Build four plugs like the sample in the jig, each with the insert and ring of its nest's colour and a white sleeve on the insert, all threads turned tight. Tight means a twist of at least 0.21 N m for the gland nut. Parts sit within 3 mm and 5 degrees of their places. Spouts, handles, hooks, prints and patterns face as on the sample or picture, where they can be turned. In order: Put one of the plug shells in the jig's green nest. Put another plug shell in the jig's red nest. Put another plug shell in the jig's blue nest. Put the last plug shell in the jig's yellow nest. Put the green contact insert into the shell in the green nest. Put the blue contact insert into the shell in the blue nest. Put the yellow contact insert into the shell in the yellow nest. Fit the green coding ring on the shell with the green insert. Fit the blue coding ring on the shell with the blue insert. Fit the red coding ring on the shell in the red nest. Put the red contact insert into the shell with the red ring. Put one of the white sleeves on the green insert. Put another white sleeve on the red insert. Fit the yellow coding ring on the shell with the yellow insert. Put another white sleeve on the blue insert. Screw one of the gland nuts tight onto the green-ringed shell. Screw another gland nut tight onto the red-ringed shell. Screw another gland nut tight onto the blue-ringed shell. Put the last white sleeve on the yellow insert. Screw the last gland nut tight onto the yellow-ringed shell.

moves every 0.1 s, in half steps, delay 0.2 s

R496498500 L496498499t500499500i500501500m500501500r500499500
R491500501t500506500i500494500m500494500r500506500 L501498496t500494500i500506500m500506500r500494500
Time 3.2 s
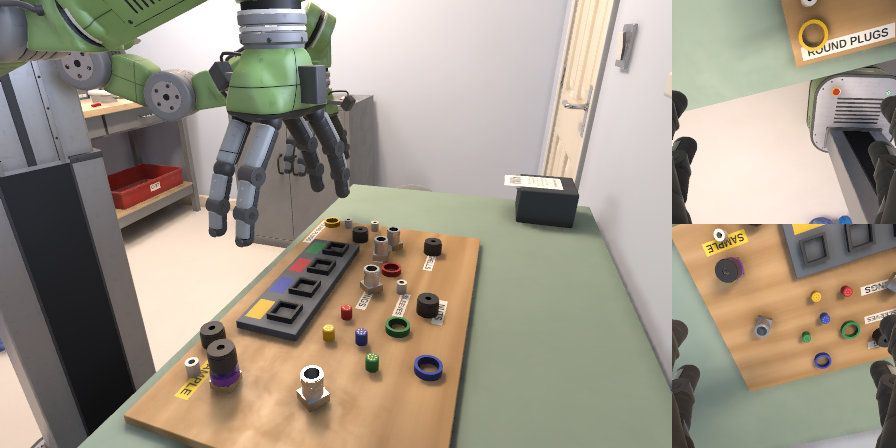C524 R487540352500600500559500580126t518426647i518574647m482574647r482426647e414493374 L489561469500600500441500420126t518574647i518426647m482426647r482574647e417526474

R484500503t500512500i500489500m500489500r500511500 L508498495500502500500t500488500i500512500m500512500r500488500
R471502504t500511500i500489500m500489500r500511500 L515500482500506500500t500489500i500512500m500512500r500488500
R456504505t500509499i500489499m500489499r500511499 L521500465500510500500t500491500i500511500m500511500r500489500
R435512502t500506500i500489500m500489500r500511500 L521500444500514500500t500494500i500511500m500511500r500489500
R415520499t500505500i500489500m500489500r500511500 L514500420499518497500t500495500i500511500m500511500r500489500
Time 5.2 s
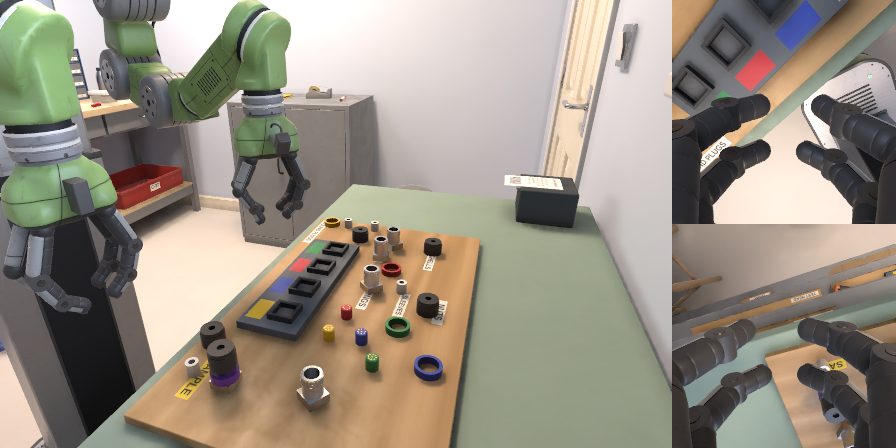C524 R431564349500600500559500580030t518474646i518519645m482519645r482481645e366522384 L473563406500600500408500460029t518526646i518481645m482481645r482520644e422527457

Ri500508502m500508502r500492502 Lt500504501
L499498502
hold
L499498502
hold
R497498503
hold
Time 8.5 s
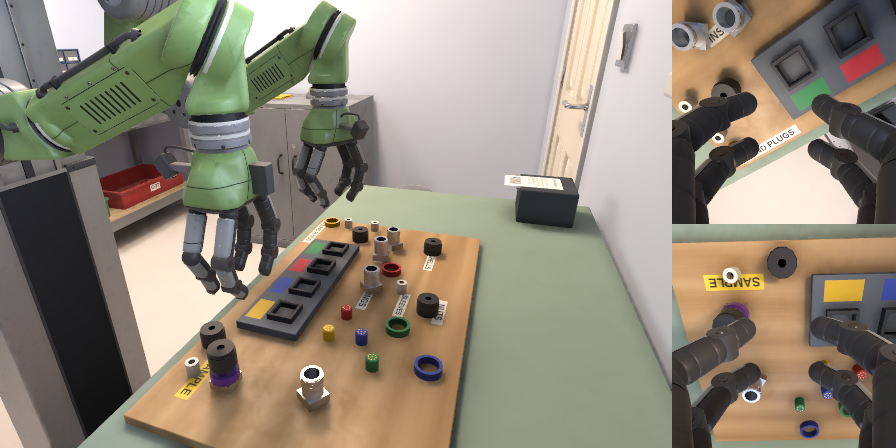C524 R472563356500600500535500594035t518475647i518525647m482525647r482475647e400522372 L498564424500600500415500447033t518525647i518475647m482475647r482525646e434527458

R549506441498502499500t500501500 L594536524499568497500
R554508435500502500500 L576530519499556497500
R556508435 L555520514499538497500t500501500
R549510443499502497500i500501500m500501500r500499500 L527508508499520497500
R539508452
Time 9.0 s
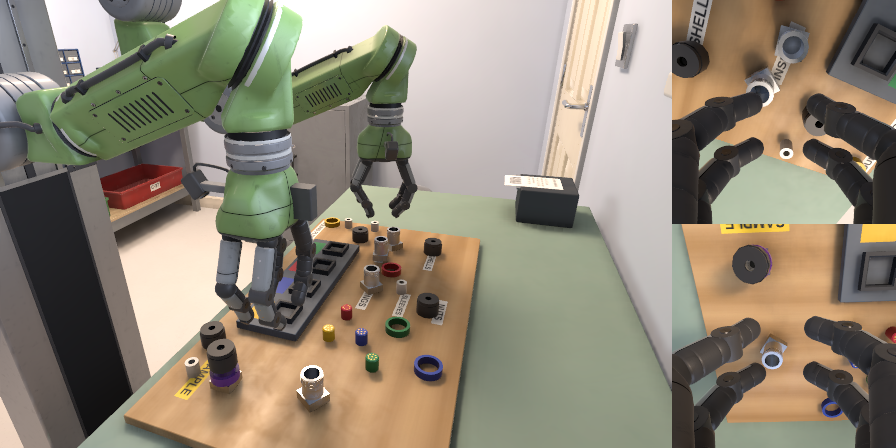C524 R484566342499600500536500593030t518477647i518522647m482522647r482478647e413520366 L521573430499600500400499502030t518523647i518477647m482477647r482523647e451529455

R526506465 L495498502
R517504476e525506484 L495498502501500498500e500500500
R509502488 L497498501e499494497
Le501494498
hold
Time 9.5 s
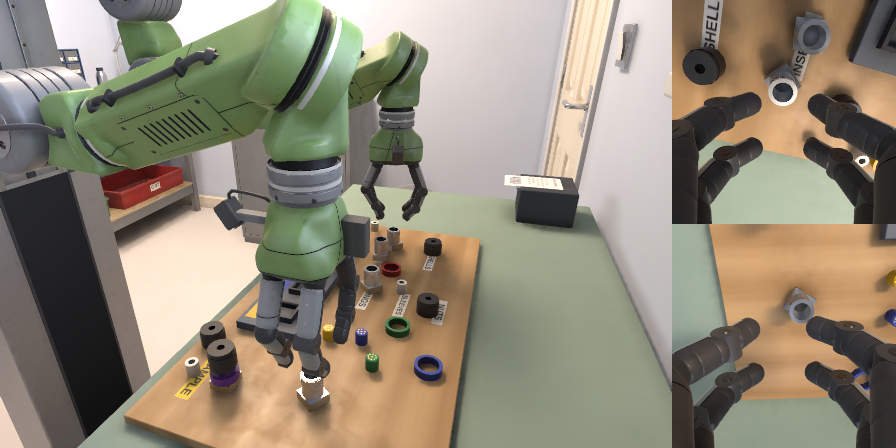C524 R494568331500600500536500593031t518476647i518523647m482523647r482477647e423519359 L525574431500600500401500511031t518524647i518477647m482477647r482523647e454530455

hold
L497514501
L499528502
L499536502
L499534502
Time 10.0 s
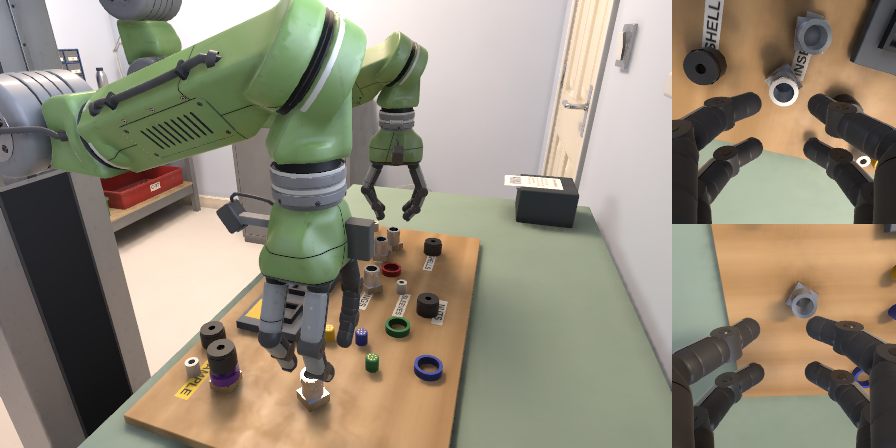C524 R495568330500600500536500593031t518476647i518523647m482523647r482477647e424519359 L525575431500600500401500511031t518524647i518477647m482477647r482523647e453530456

L497526501
L498516499
L497508501
hold
hold
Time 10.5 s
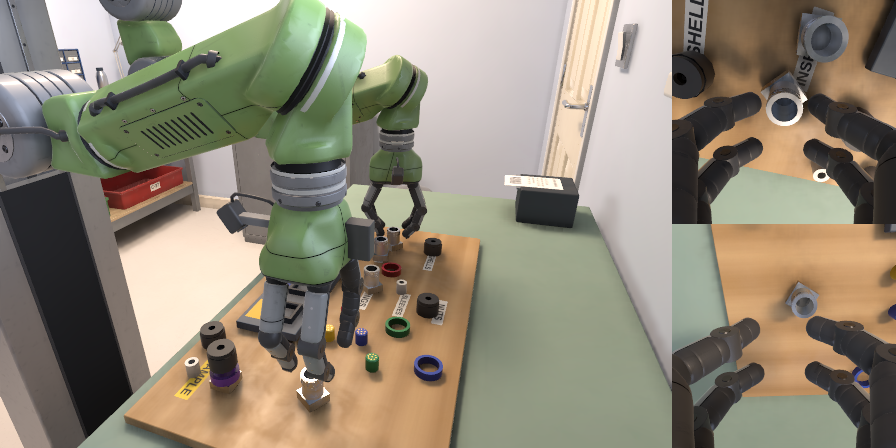C524 R495568330500600500536500593031t518476647i518523647m482523647r482477647e424519359 L525583431500600500401500511031t518524647i518476647m482476647r482523647e453534456

L498498499
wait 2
Lt500494500i500506500m500506500r500494500
Lt500489500i500511500m500511500r500489500
Lt500496499i500506499m500506499r500495499
Lt500499500i500501500m500502500r500499500
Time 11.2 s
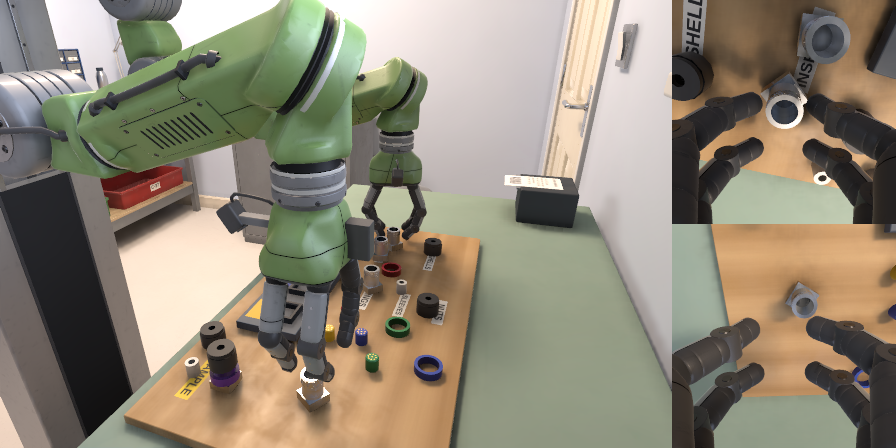C524 R495568330500600500536500593031t518476647i518523647m482523647r482477647e424519359 L525584431500600500401500511026t518521647i518479647m482479647r482521647e453534456

Lm500504500r500496500
Lt500492498i500508497m500507498r500493498
Lt500487495i500516494m500515494r500485494
Lt500484493i500523491m500518491r500482491
L497494501t500485494
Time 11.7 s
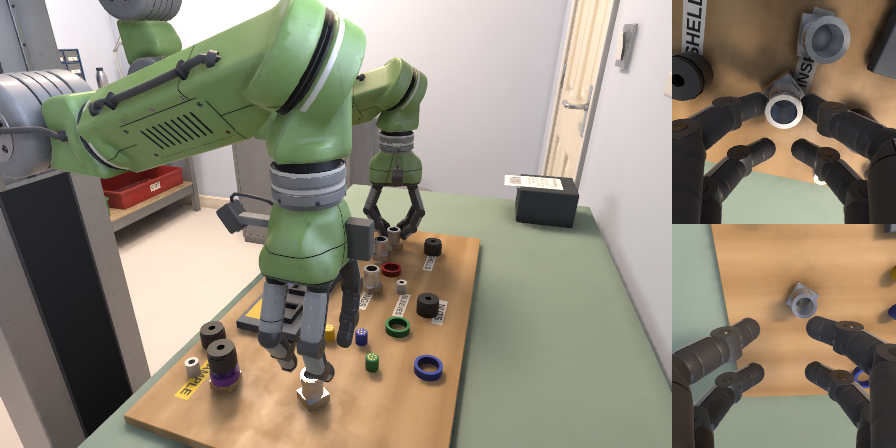C524 R495568330500600500536500593031t518476647i518523647m482523647r482477647e424519359 L525584431500600500401500511019t518517647i518482647m482488646r482512646e453534456

L497484501m500510496r500490496
L496470500500494500500
L490456498500486500500
L473448492500476500500
L448446485502464501500
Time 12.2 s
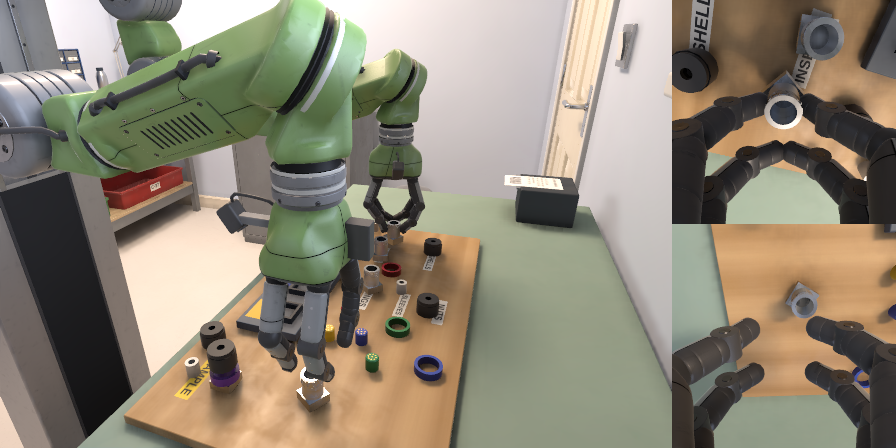C524 R495568330500600500536500593031t518476647i518523647m482523647r482477647e424519359 L525579431500600500400500508017t518516646i518483647m482494643r482506643e453533456

L425458479502456501500
L410480473500448500500e437496504
L410500471499448502500
L420510475499452502500
L439512480499462502500
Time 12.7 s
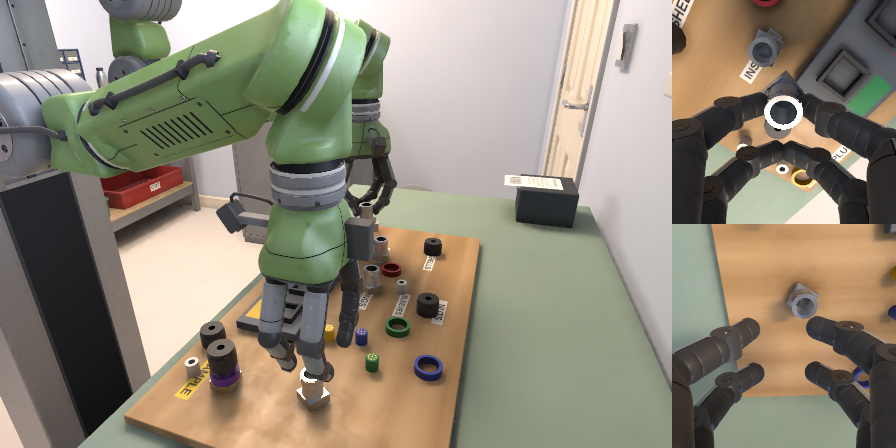C524 R494568330500600500536500593031t518476647i518523647m482523647r482477647e424519359 L508570426501600500404501470017t518516646i518483647m482494643r482506643e441528456

L457512484499472502500
L473508492499482502500
L486502497
hold
hold
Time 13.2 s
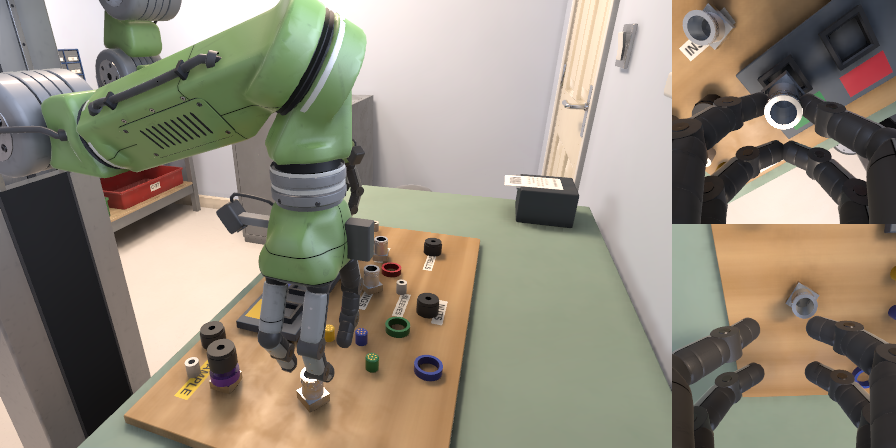C524 R495568330500600500536500593031t518476647i518523647m482523647r482477647e424519359 L496572421500600500416500446017t518516646i518483647m482494643r482506643e430528459

hold
L499510502500508500500
L499520502500514500500
L499520502
L499516502
L499514502
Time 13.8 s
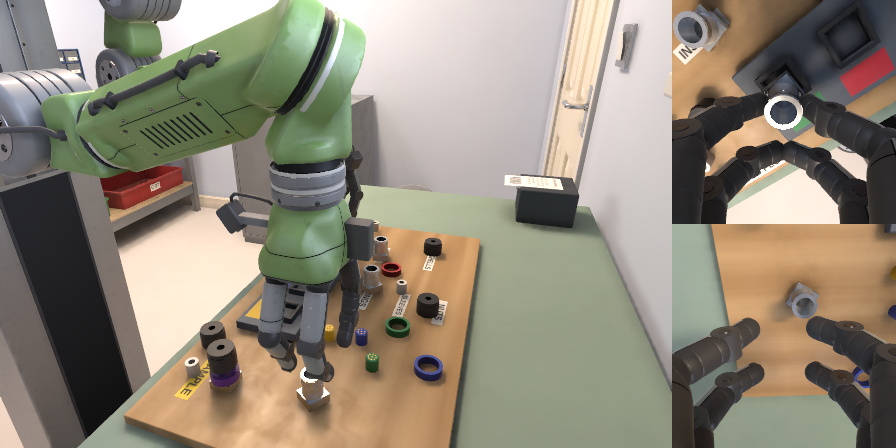C524 R495568330500600500536500593031t518476647i518523647m482523647r482477647e424519359 L496575421500600500413500450017t518516646i518483647m482494643r482506643e430530459

L497512501
L498508499
L498508499
L497510501
L497510501
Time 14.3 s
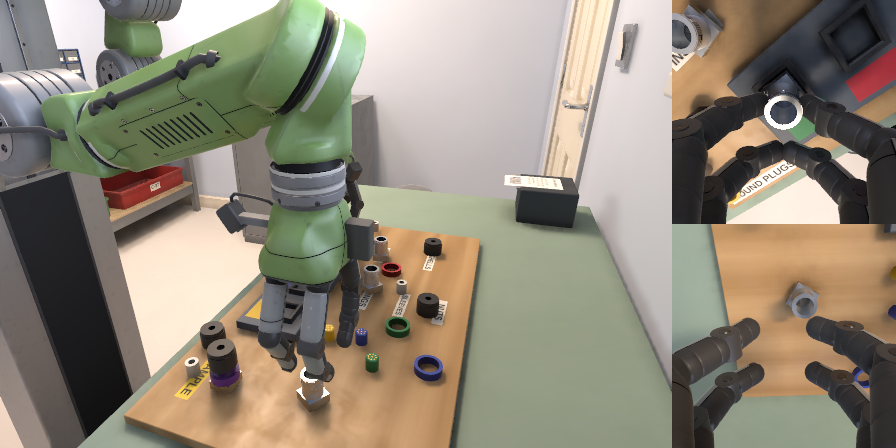C524 R495568330500600500536500593031t518476647i518523647m482523647r482477647e424519359 L496579421500600500413500451017t518516646i518483647m482494643r482506643e430532459

hold
hold
hold
hold
L497500501500502500500t500489496i500516494m500507497r500493497
L499500502500504500500t500496499i500506498m500503499r500497499
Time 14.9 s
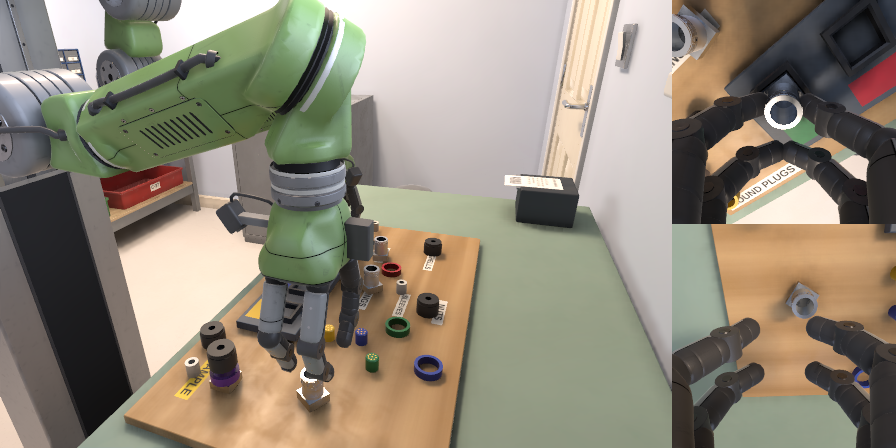C524 R495568330500600500536500593031t518476647i518523647m482523647r482477647e424519359 L496580421500600500413500451017t518516646i518483647m482494643r482506643e430532459

L499500502500504500500t500501500i500499500m500499500r500501500
L497500501t500501500m500499500r500501500
Lt500502500i500498500m500498500r500502500
Lt500502500i500498500m500498500r500502500
L497498501t500506500i500495500m500492501r500508501
L497494501i500495500m500488502r500512502
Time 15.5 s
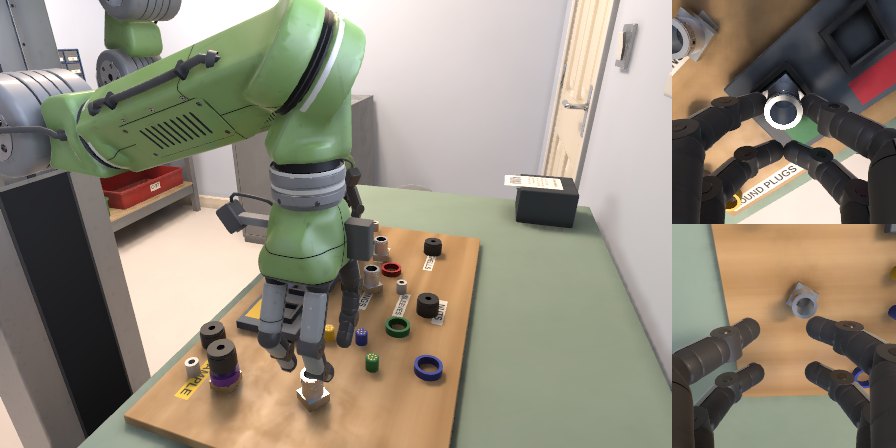C524 R495568330500600500536500593031t518476647i518523647m482523647r482477647e424519359 L496581421500600500412500453022t518519647i518480647m482492644r482508644e430533459

L499482502t500503500i500497500m500488502r500512502
L504468501500502500500m500491502r500509502
L523452502500514500500e528480487
L547446500500532500500m500497501r500503501e550476480
L575468500500550500500
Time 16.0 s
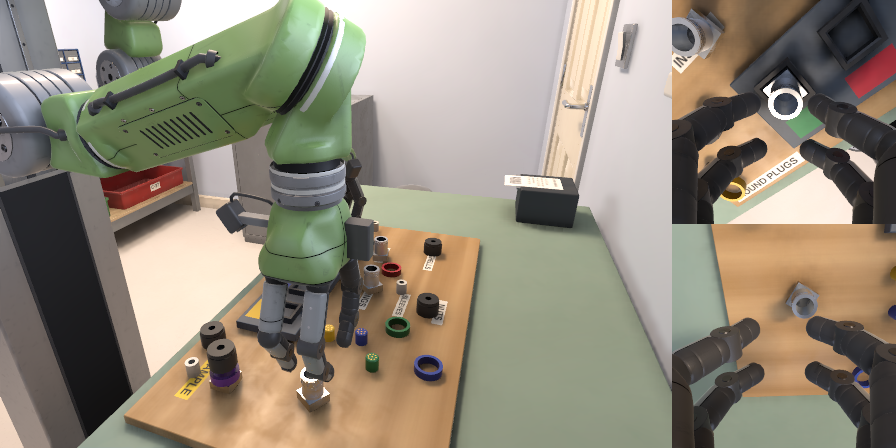C524 R495568330500600500536500593031t518476647i518523647m482523647r482477647e424519359 L497576422500600500411500455032t518523647i518476647m482479646r482521646e430531459

L592496500500560500500
L579516499501552498500m500499500r500501500
L553524500501538498500
L523516500499522497500
hold
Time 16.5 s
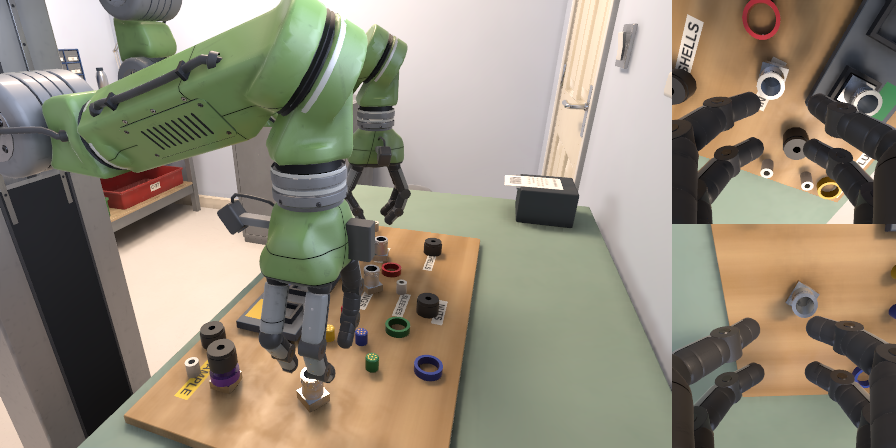C524 R495568330500600500536500593031t518476647i518523647m482523647r482477647e424519359 L516573421499600501400499496031t518523647i518476647m482477647r482523647e447528453

hold
hold
hold
hold
L500502500
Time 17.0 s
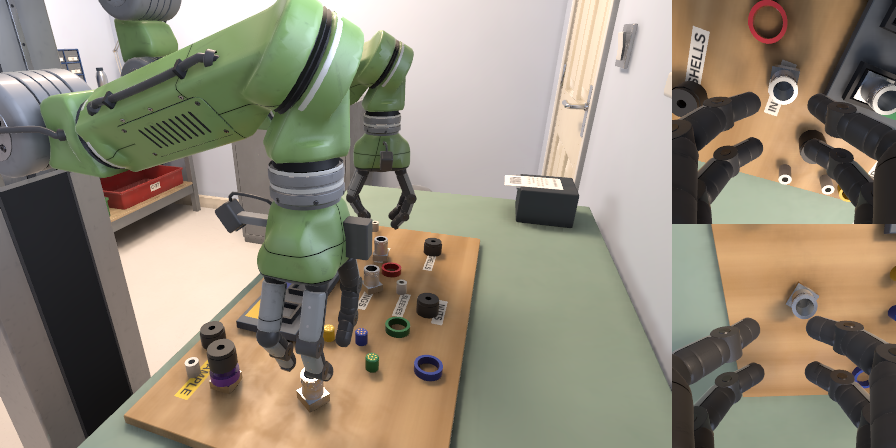C524 R494568330500600500536500593031t518476647i518523647m482523647r482477647e423519359 L518574421500600500400500503031t518523647i518476647m482477647r482523647e449529452

hold
hold
hold
hold
L497500501
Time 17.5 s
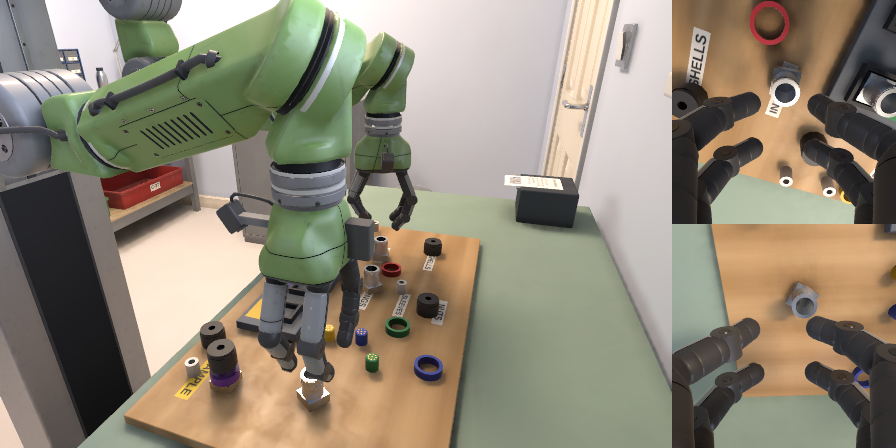C524 R495568330500600500536500593031t518476647i518523647m482523647r482477647e424519359 L518574421500600500400500503031t518523647i518476647m482477647r482523647e449529452

L497508501
L497520501
Re503498499 L497530503e503522499
L497534501
L497530501
L497520501
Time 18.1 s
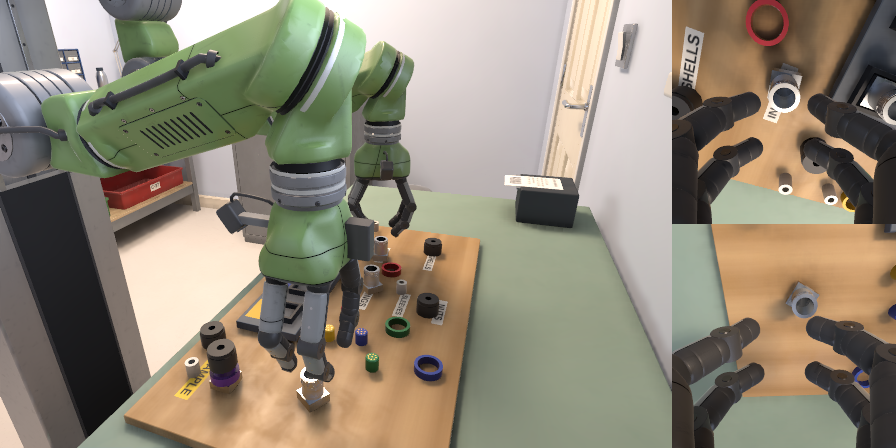C524 R495568330500600500536500593031t518476647i518523647m482523647r482477647e424519359 L518578421500600500400500503031t518523647i518476647m482477647r482523647e449532453

L497512501
hold
hold
hold
hold
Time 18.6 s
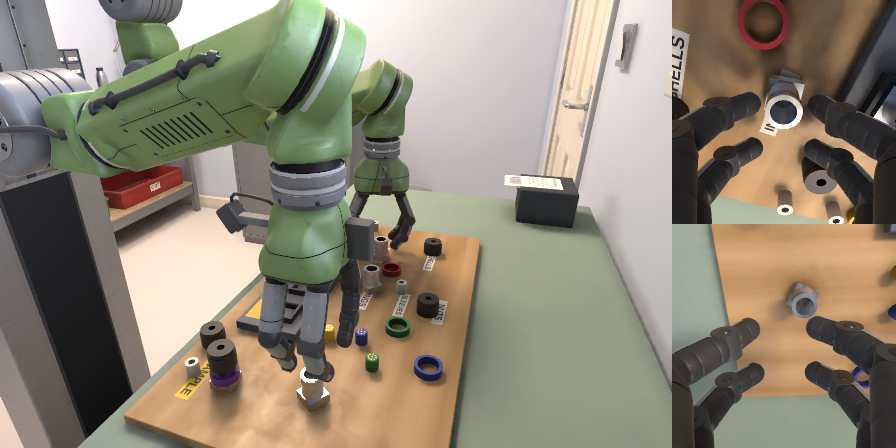C524 R495568330500600500536500593031t518476647i518523647m482523647r482477647e423519359 L518584421500600500400500503031t518523647i518476647m482477647r482523647e448535453

hold
L497498501
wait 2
Lt500493500i500506500m500506500r500495500
Lt500489500i500512500m500511500r500489500
Lt500496499i500505499m500505499r500495499
Lt500493497i500511496m500511496r500489496
Lt500489494i500518492m500515493r500485493
L497498501t500486494i500520492m500517493r500484493
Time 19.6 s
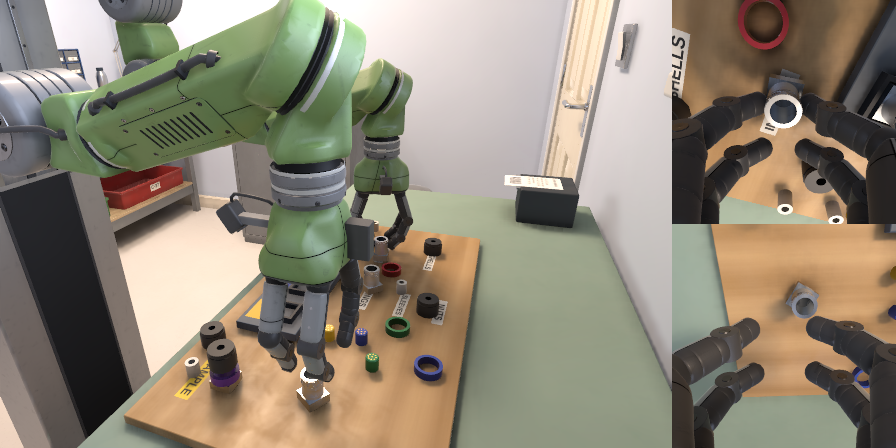C524 R495568330500600500536500593031t518476647i518523647m482523647r482477647e424519359 L518584421500600500400500503020t518518647i518481647m482484646r482516646e448535453

L496492500t500486494r500488495
L492484499t500486495r500492497
L480474491500502500500
L465466481500504500500
L445460469500508500500
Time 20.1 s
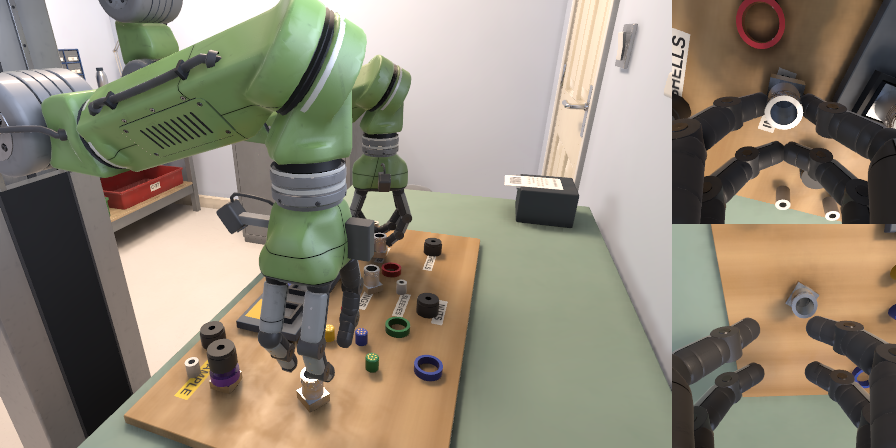C524 R495568330500600500536500593031t518476647i518523647m482523647r482477647e423519359 L517582421500600500400500503017t518516646i518483646m482494642r482506642e448534453

L428456459500512500500
L420462456501514503500
L426474458501514503500
L442490466499512502500
L458504476499510502500
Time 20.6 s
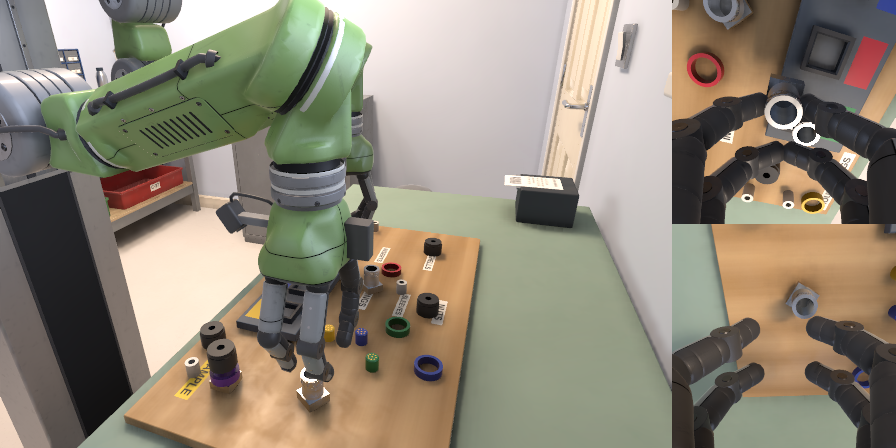C524 R494568330500600500536500593031t518476647i518523647m482523647r482477647e424519359 L501572411501600500401500512017t518516646i518483646m482494642r482506642e439530452

L475508487
L489504496
hold
L497500501500502500500
hold
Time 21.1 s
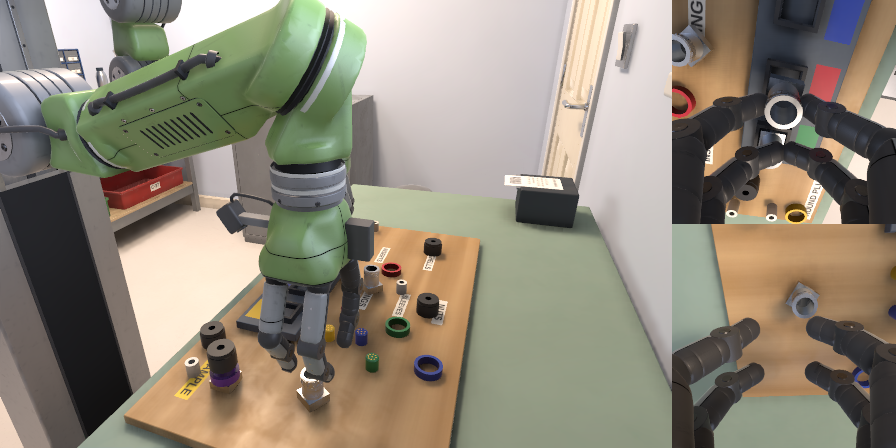C524 R495568330500600500536500593031t518476647i518523647m482523647r482477647e424519359 L493572406500600500402500518017t518516646i518483646m482494642r482506642e434530452

hold
L497508501498494499500
L497518503498490499500
L497522503500492500500
L497518503
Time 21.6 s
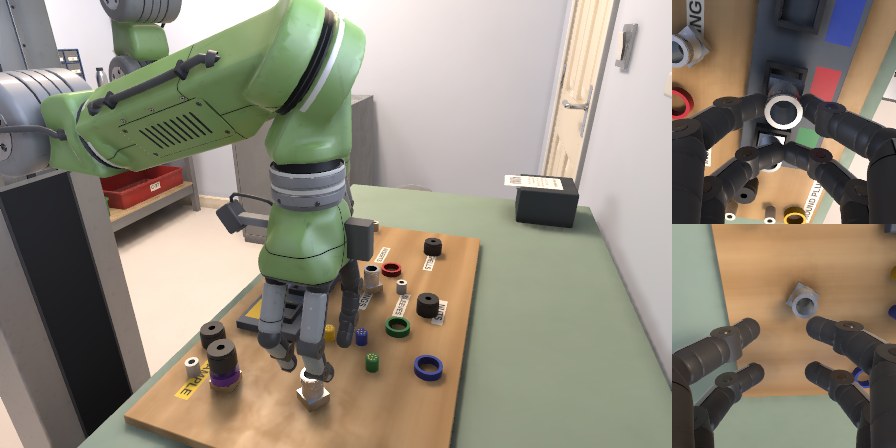C524 R495568330500600500536500593031t518476647i518523647m482523647r482477647e424519359 L493574406500600500401500516017t518516646i518483646m482494642r482506642e433531452

L497514501
L499510502
L499510502
L497508501
L497508501
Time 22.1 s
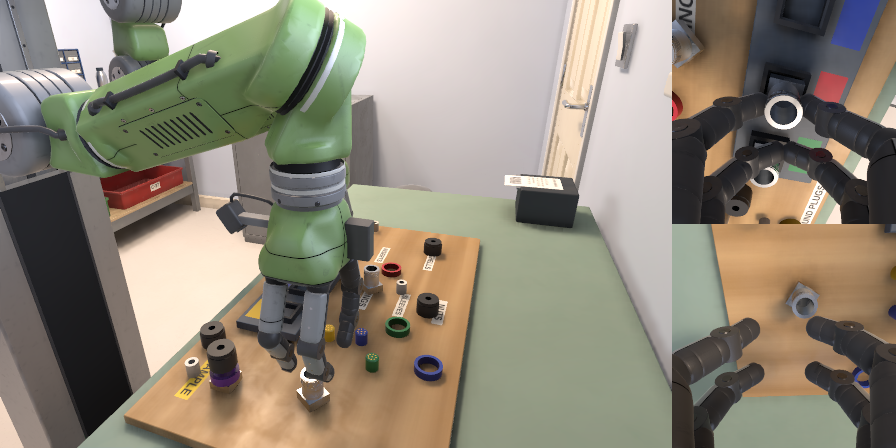C524 R495568330500600500536500593031t518476647i518523647m482523647r482477647e424519359 L493578407500600500401500514017t518516646i518483646m482494642r482506642e433533452

L497508501
L497506501
hold
hold
L497498501500498500500t500490496i500515494m500506497r500494497
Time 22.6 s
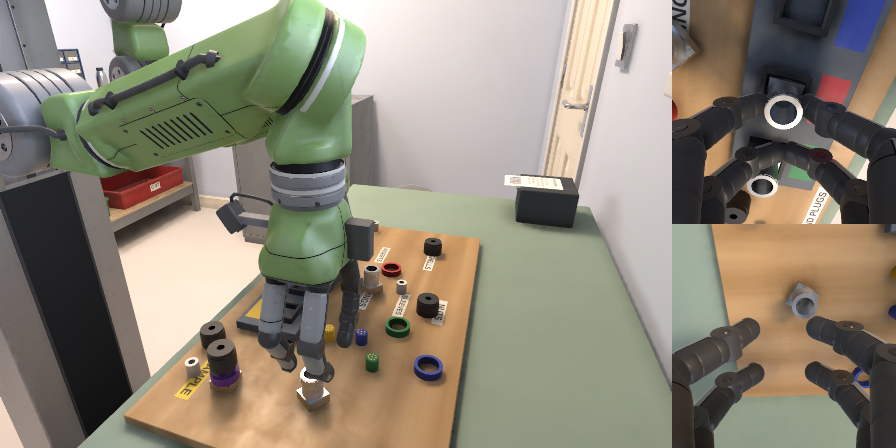C524 R495568330500600500536500593031t518476647i518523647m482523647r482477647e424519359 L493580407500600500401500514017t518516646i518483646m482494642r482506642e433534453

L497498501500496500500t500497499i500505498m500502499r500498499
Lt500501500i500499500m500499500r500501500
Lt500501500i500499500m500499500r500501500
Lt500502500i500499500m500498500r500502500
Lt500502500i500498500m500498500r500502500
Lt500506500i500495500m500492501r500508501
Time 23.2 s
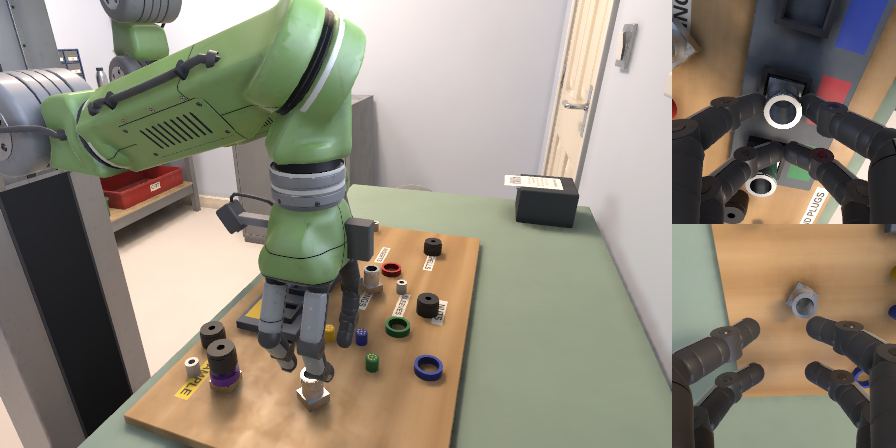C524 R495568330500600500536500593031t518476647i518523647m482523647r482477647e424519359 L492580407500600500401500512021t518517646i518480647m482493643r482507642e433534453

L499496502t500505500i500495500m500489503r500511503
L499480502i500497500m500488503r500511503
L502464501500498500500i500499500m500491503r500509503
L514450490500486500500i500501500
L534448478500474500500m500497501
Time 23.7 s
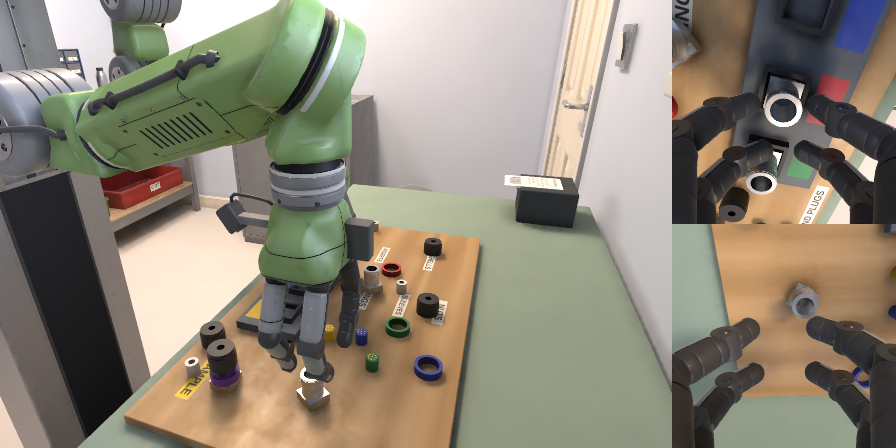C524 R495568330500600500536500593031t518476647i518523647m482523647r482477647e424519359 L493579407500600500401500512031t518523647i518476647m482483645r482517645e433533453

L558472464500458500500r500502500
L573506457500448500500r500501500
L566520460501454498500m500499500
L545518472499466497500
L520510486
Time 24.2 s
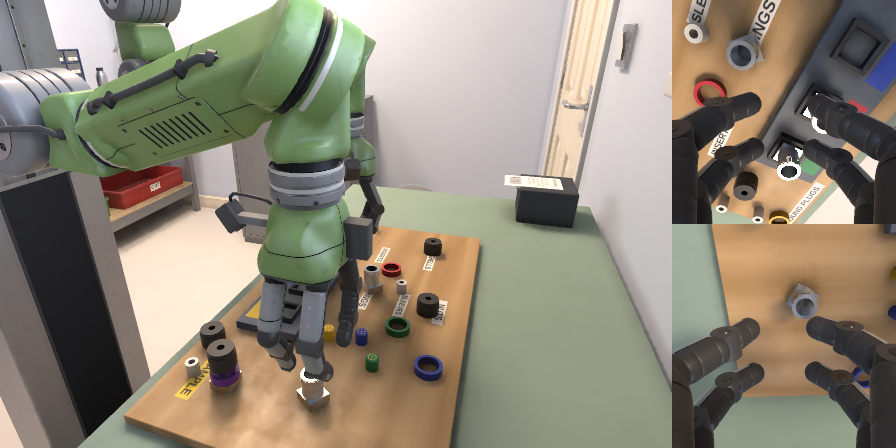C524 R494568330500600500536500593031t518476647i518523647m482523647r482477647e424519359 L504571400499600501401499483031t518523647i518476647m482478646r482523646e444524445

L504502500499494497500
hold
hold
hold
hold
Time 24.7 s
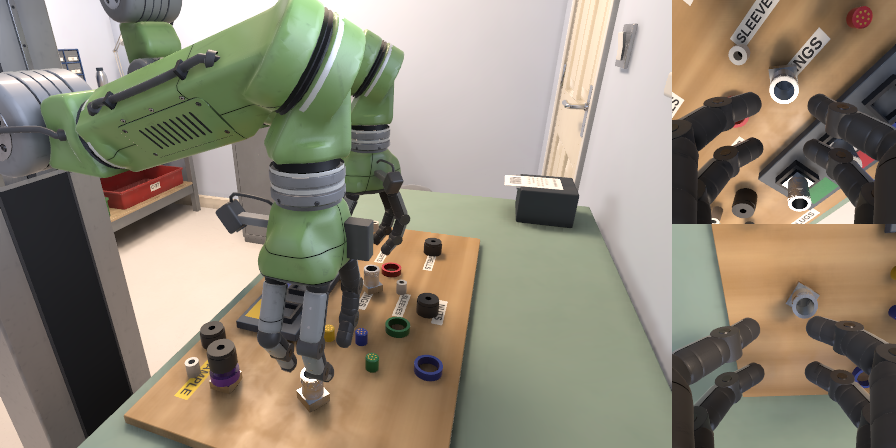C524 R494568330500600500536500593031t518476647i518523647m482523647r482477647e423519359 L510574396500600501405500468031t518523647i518477647m482477646r482523646e449523441

L500500500
hold
L497500501
hold
hold
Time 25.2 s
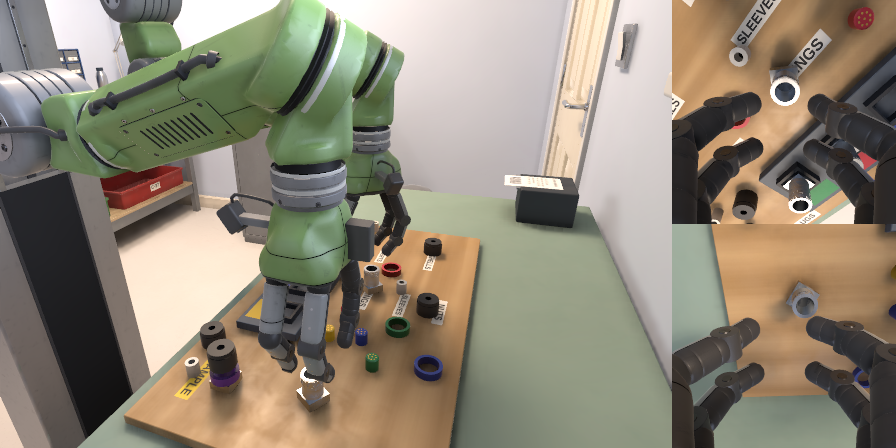C524 R495568330500600500536500593031t518476647i518523647m482523647r482477647e423519359 L511574395500600501405500468031t518523647i518477647m482477646r482523646e449523441

hold
L499512502
L499526502
L497534501
L497534503
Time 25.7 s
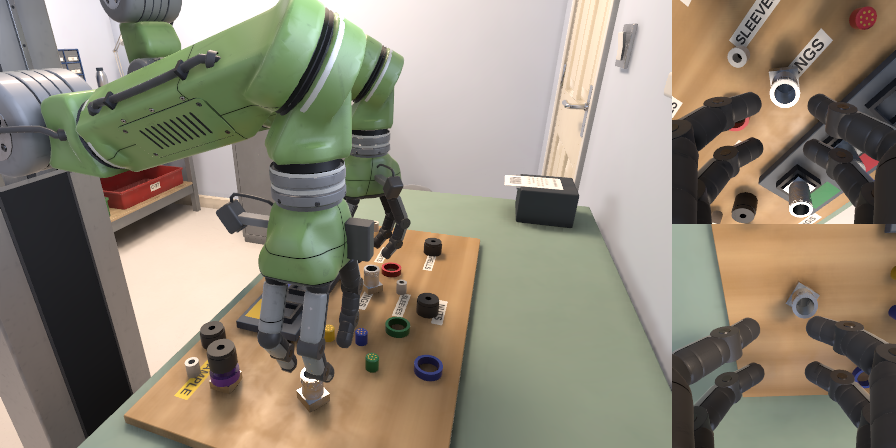C524 R495568330500600500536500593031t518476647i518523647m482523647r482477647e423519359 L511576395500600501405500468031t518523647i518477647m482477646r482523646e449524441

L497528503
L497518501498500499500
L499508502
hold
L497498501
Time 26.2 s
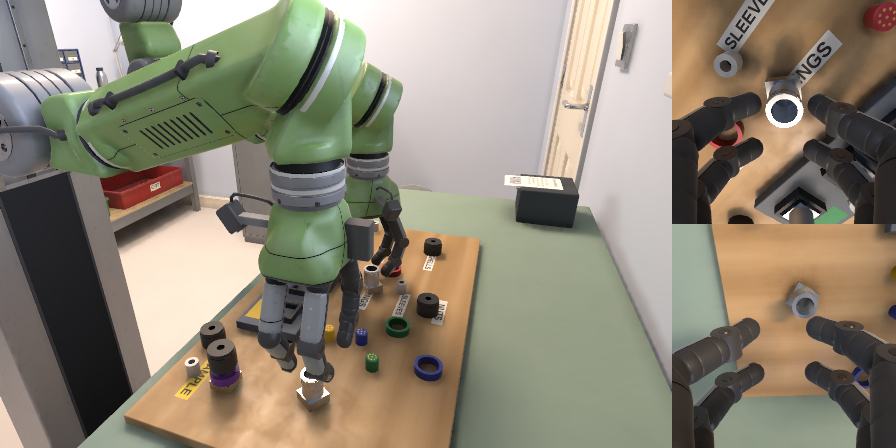C524 R495568330500600500536500593031t518476647i518523647m482523647r482477647e423519359 L511584395500600500405500468031t518523647i518477647m482477646r482523646e448527441

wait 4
L497496503
hold
hold
hold
Lt500495500i500506500m500505500r500495500
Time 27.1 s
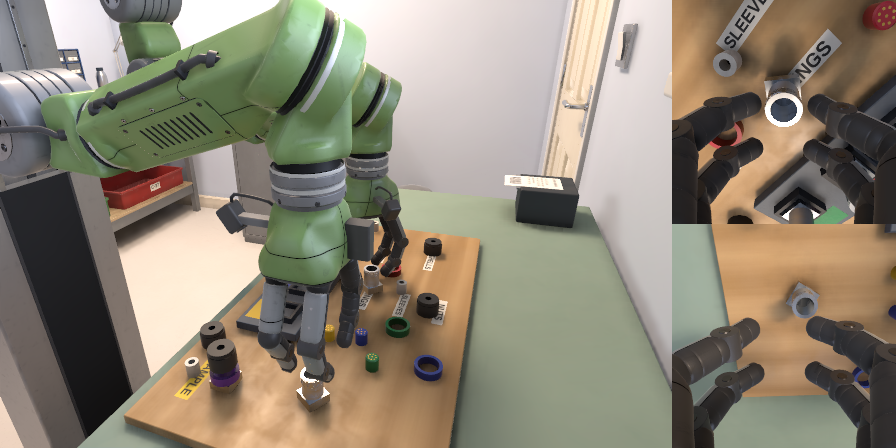C524 R495568330500600500536500593031t518476647i518523647m482523647r482477647e423519359 L510583396500600500405500468031t518523647i518477647m482477646r482523646e448527442

Lt500489500i500511500m500511500r500490500
Lt500497499i500504499m500504499r500497499
Lt500493498i500510497m500511497r500490497
Lt500490495i500517493m500514494r500486494
Lt500487495i500519492m500517493r500483493
L497490501500508500500t500486495i500519492m500513494r500487495
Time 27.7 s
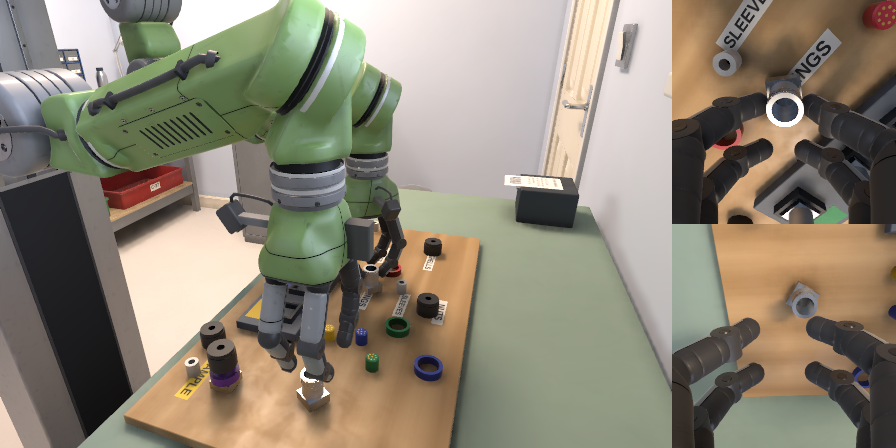C524 R495568330500600500536500593031t518476647i518523647m482523647r482477647e423519359 L510584396500600500405500468019t518518646i518482646m482487645r482514645e448527442

L496476500500524500500i500519492m500508497
L480464497500544500500
L456458492500562500500
L432460488500572500500
L416466484500574500500
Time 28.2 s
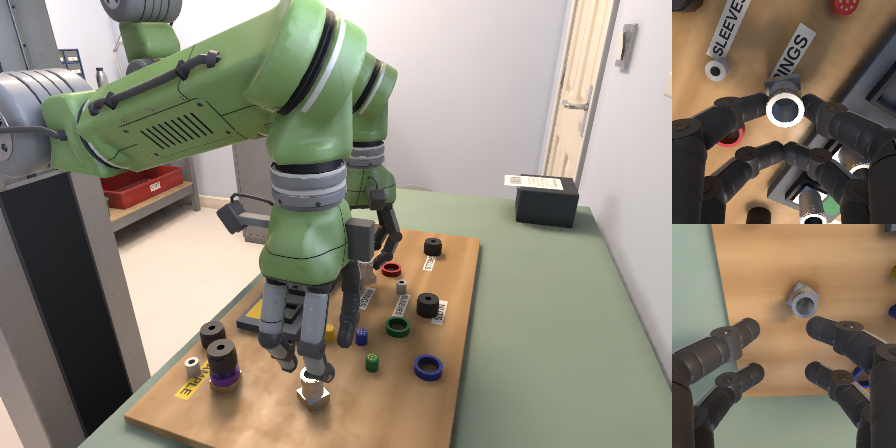C524 R495568330500600500536500593031t518476647i518523647m482523647r482477647e423519359 L508578395500600500400500491017t518517646i518483646m482494642r482506642e447526442

L420476486502564501500
L436488487501550503500
L461498490499530502500
L482502496499512502500
hold
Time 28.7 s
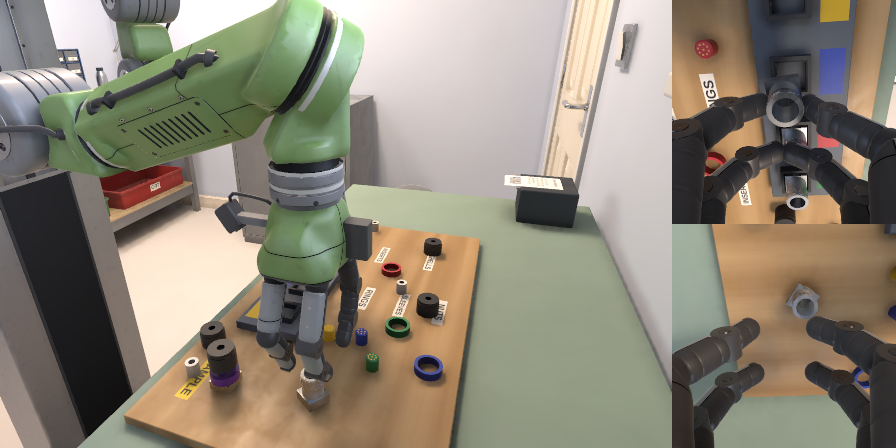C524 R494568330500600500536500593031t518476647i518523647m482523647r482477647e424519359 L489572391500600500411500545017t518517646i518483646m482494643r482506642e436527444

hold
L499498502500500500500
L499502502500504500500
L499512502500510500500
L501518503500512500500
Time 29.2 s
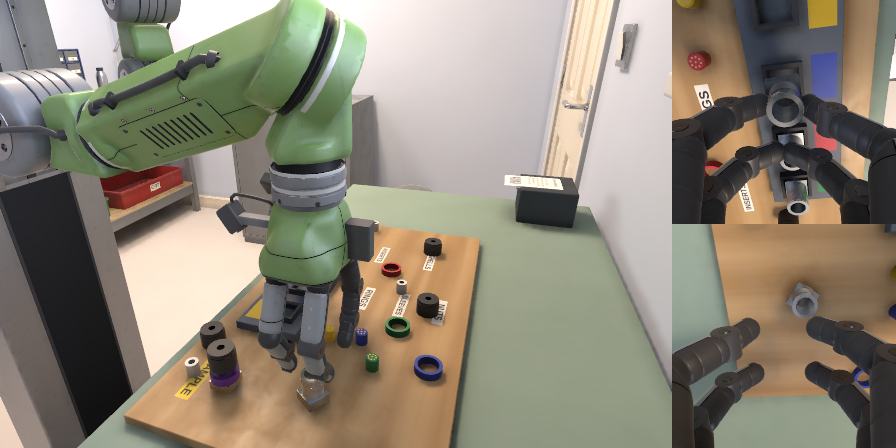C524 R495568330500600500536500593031t518476647i518523647m482523647r482477647e424519359 L489572391500600500412500548017t518517646i518483646m482494643r482506642e435528444

L501520503
L499516502
L497512501
L497510501
L497510501
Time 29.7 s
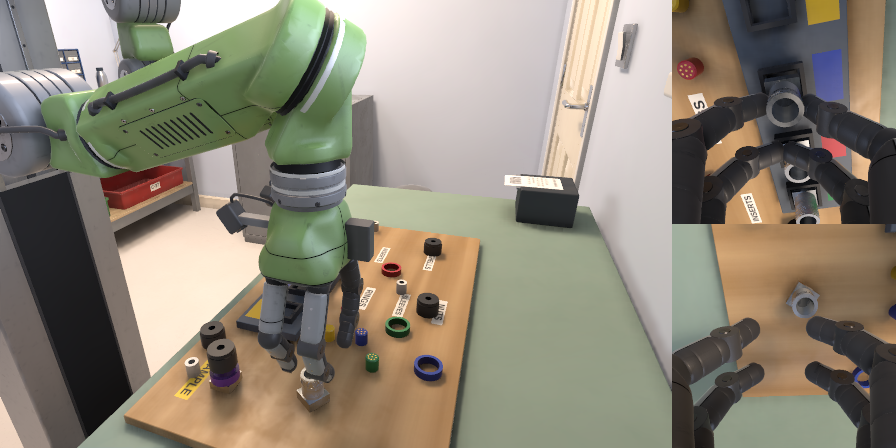C524 R495568330500600500536500593031t518476647i518523647m482523647r482477647e424519359 L489577391500600500415500553017t518517646i518483646m482494643r482506642e436530444

L497508501
L499508502
L499506502
hold
L497500501
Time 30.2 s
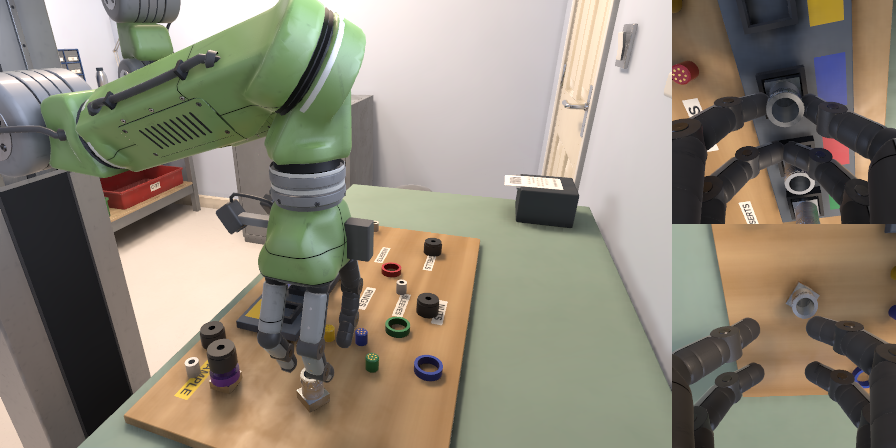C524 R495568330500600500536500593031t518476647i518523647m482523647r482477647e424519359 L489580391500600500415500553017t518517646i518483646m482494643r482506642e435531444

hold
hold
R500506511 L497498501500498500500t500493497i500510497m500504498r500496498
R506516519 L497498503500496500500t500501500i500501500m500501500r500499500
R506526524 Li500499500m500499500r500501500
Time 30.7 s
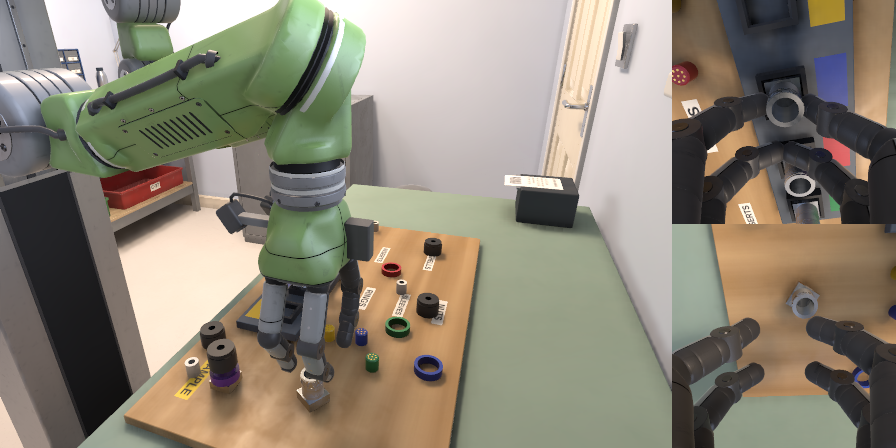C524 R495568330500600500537500593031t518476647i518523647m482523647r482477647e424519359 L489580390500600500415500553017t518517646i518483646m482494643r482506642e435532444

R506528524e504506508 Lt500502500i500499500m500498500r500502500
R503518516 L499500502t500502500i500498500m500498500r500502500
Lt500503500i500498500m500497500r500503500
R497500501 L497498501t500508500i500492500m500486502r500513502
L497494501i500491500m500483503r500516503
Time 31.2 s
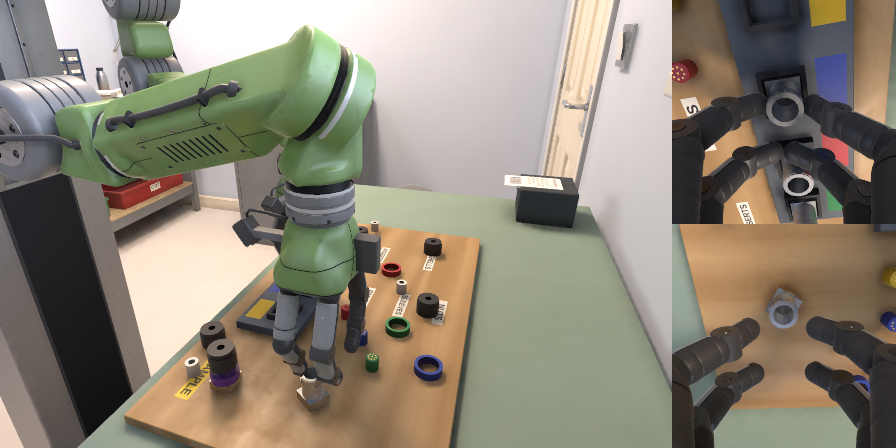C524 R496574335500600500536500593031t518476647i518523647m482523647r482477647e424521361 L489580391500600500415500552023t518520646i518481647m482492643r482508643e435531445

L497486501i500493500m500485503r500515503
L499476504t500502500m500490502r500510502
L503464514
L506458530r500503501
L514464561
